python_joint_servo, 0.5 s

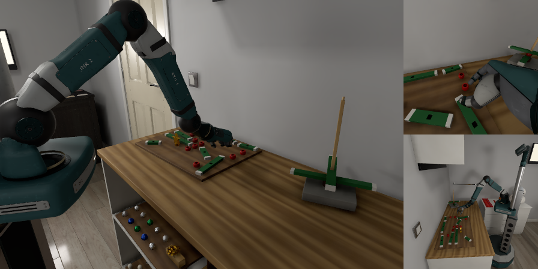R joints -31 46 110 -28 54, 579 352 909, 10 62 -77, 99 -16 0, 23, tips 15 20 124, 16 73 125, 6 43 74. Torso joints 678. Base. Camera 364 -595 1322, 13 93 -35, 99 -16 -4
arm.servo_j([-0.538, 0.804, 1.923, -0.491, 0.936])
arm.gripper.move(0.023)
arm.move_thumb(0.015, 0.020, 0.124)
arm.move_index(0.016, 0.073, 0.125)
arm.move_middle(0.006, 0.043, 0.074)
torso.move(0.678)
base.move(0.000, 0.000, 0.000)

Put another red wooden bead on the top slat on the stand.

arm.servo_j([-0.506, 1.017, 1.478, -0.247, 0.915])
arm.gripper.move(0.024)
